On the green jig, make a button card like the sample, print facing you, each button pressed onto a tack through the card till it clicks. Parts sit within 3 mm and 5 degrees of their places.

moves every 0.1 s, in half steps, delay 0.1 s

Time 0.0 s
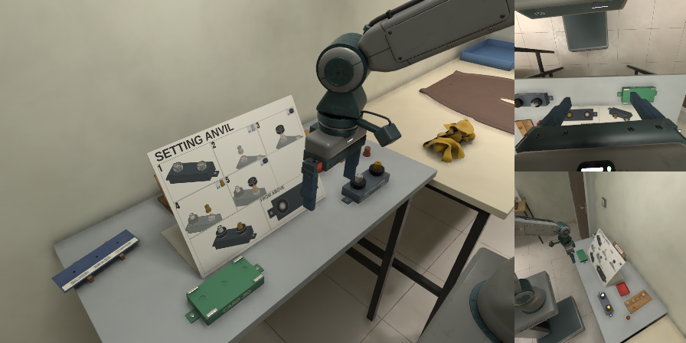C536 R532598373500600500427500432110e601501336

hold
B504500502
B516500508
B531500515
B545501522
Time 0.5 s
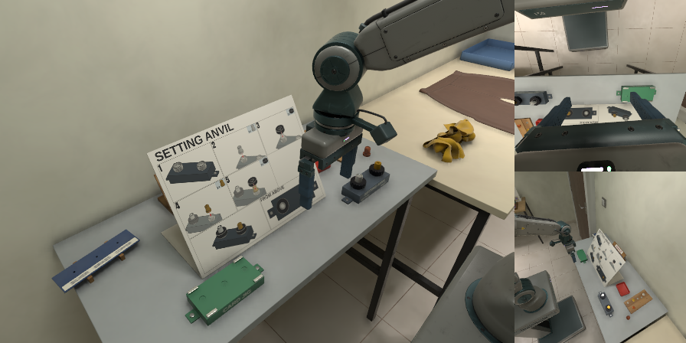C536 R528598375500600500428500431110e600501337

B554501527
B559502529
B558502527
B552501524
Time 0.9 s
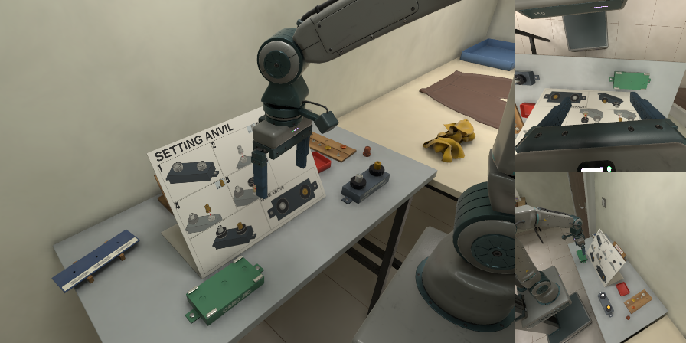C536 R508598384500600500434500425110e583501351

B541501518
B527500513
hold
hold
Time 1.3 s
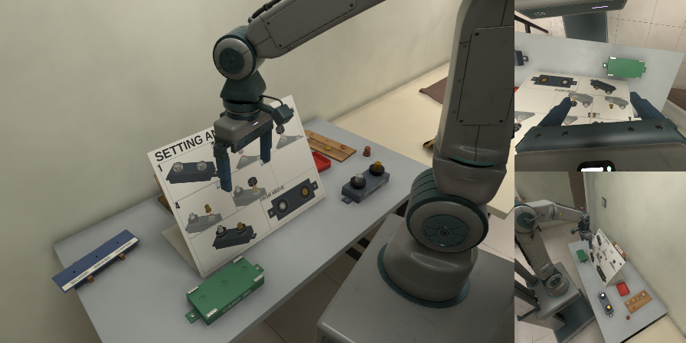C536 R493598389501600500437500422110e568501361

hold
hold
hold
hold
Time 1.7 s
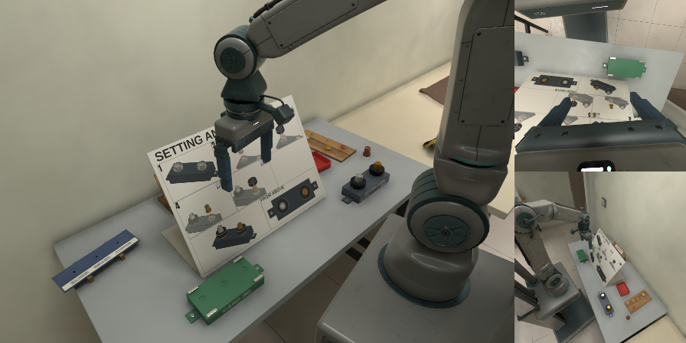C536 R494598389500600500437500422110e568501362

hold
R513504513500500500460
R527510529500500500460
R547516549500500500460
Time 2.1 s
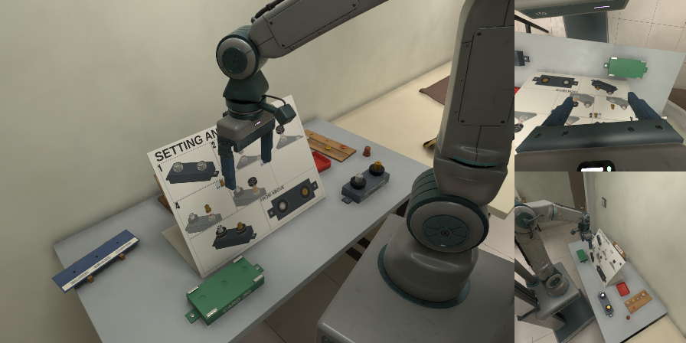C536 R496599391500600500437500422086e569501362

R563520564500500500460
R572524576500500500460
R576524580500502500480
R576526583501504499500
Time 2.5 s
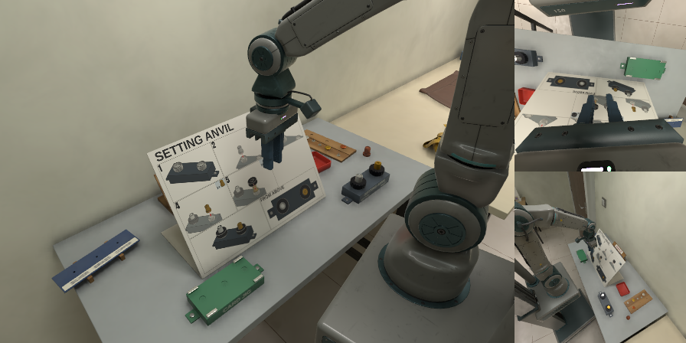C536 R509603405500600500437500422012e572501362

R574526584501504499500
R572526584500506500500
R572526584500506500500
R572526587501506499500
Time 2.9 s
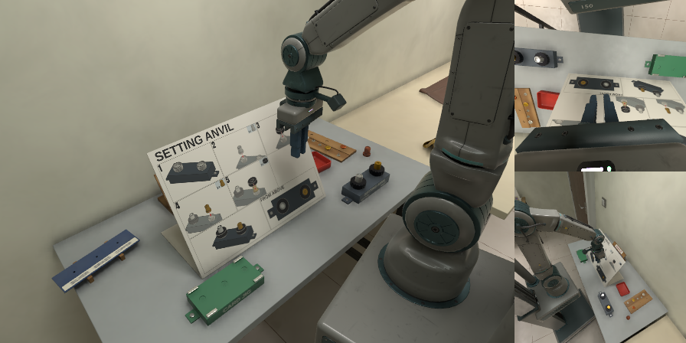C536 R525609422500600499434499425012e572501365

R569526590501506499500
R565526591501506499500
R565526591501506499500
R560526593503506500500
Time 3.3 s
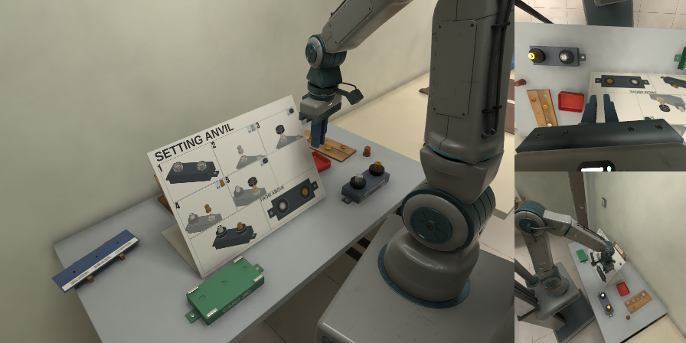C536 R539614441500600499431500427012e566503374

R558526596501506501500
R555526598500506500500
R551528600501508499500
R546534599501508499500
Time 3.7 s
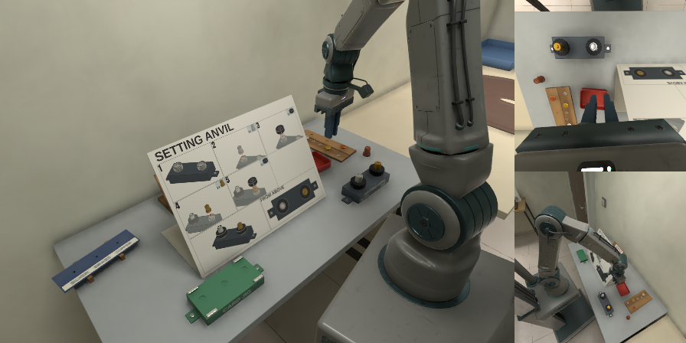C536 R551620461500600499428499431012e561508389

R543540596501506501500
R541550593501506501500
R538562584501506499500
R529572568501504499500
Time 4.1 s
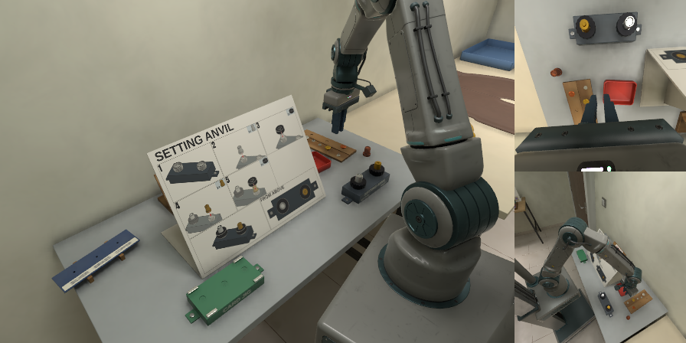C536 R561629481500600499425500434012e559517408

R519576549501504501500
R512570528
R506560514
R500542506
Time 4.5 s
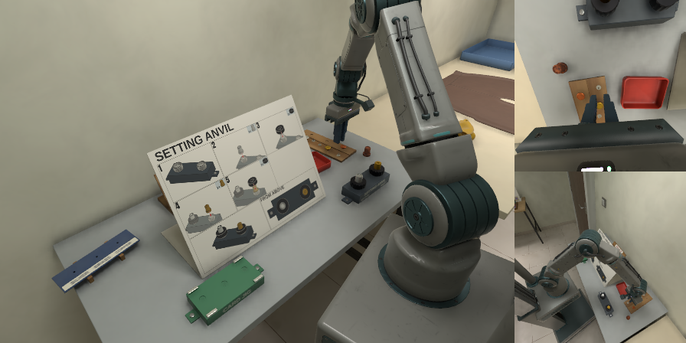C536 R565645490500600499423499436012e559528423

R500526503
R500512500
hold
hold
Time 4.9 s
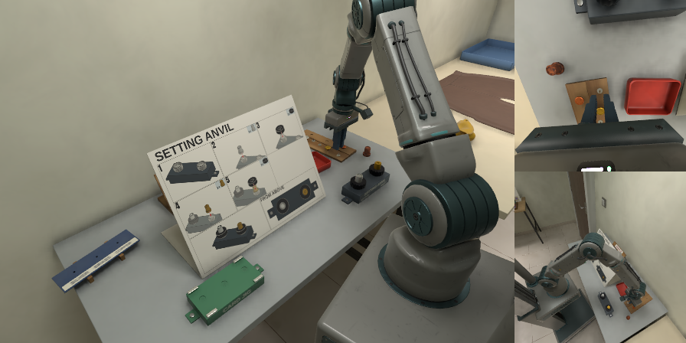C536 R565650491500600500423500436012e559532426

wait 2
R500510500
R500520500
R500524500
R500522500
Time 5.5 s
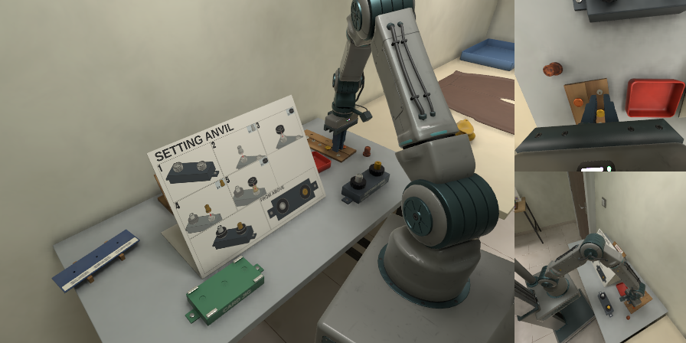C536 R565652491500600500423500436012e559533427

R500516500
R500510500
hold
hold
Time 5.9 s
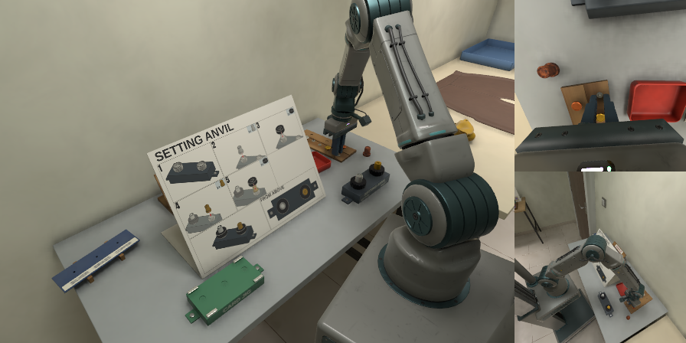C536 R565655491500600500423500436012e559534429

R500500500500500500488
hold
hold
hold
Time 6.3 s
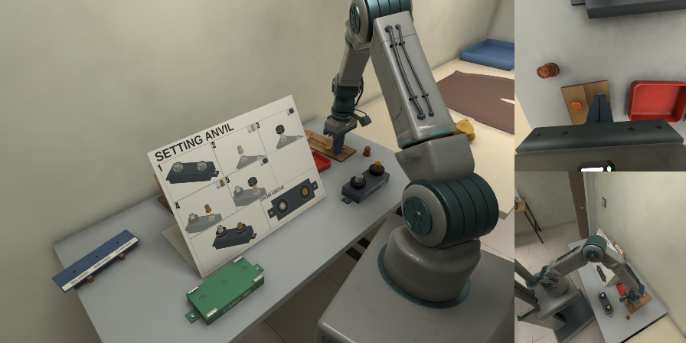C536 R565655491500600500423500436001e559535429

hold
hold
R500490500
R499476499
R499456496
